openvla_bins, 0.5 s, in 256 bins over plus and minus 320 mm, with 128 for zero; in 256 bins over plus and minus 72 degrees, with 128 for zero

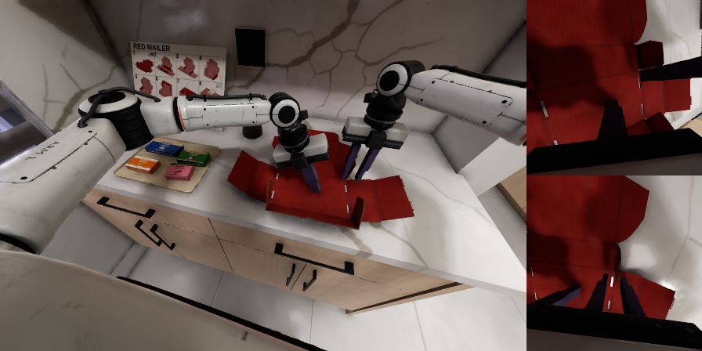R 263 -1 523, -3 73 68, 97 19 -17, 28. L 157 36 522, 45 67 58, 86 -14 -50, 0. Base. Head 16 48. Camera 1347, 0 -67 -74

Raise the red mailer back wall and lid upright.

133 114 140 150 132 124 57 128 128 128 128 128 128 1 128 128 128 128 128
